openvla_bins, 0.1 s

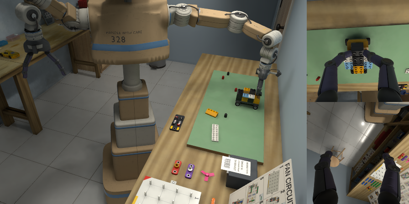R -433 -113 1026, 0 82 57, 99 -9 13, 126, tips 0 -74 146, 0 74 147. L 591 -63 1454, -1 82 57, -35 53 -77, 25, tips 0 20 145, 0 -21 146. Base. Camera 892, 0 -82 -57

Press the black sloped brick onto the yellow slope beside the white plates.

128 128 128 128 128 128 255 128 128 128 128 128 128 127 128 128 128 128 128 20 128 128 128 128 128 128 128 128 128
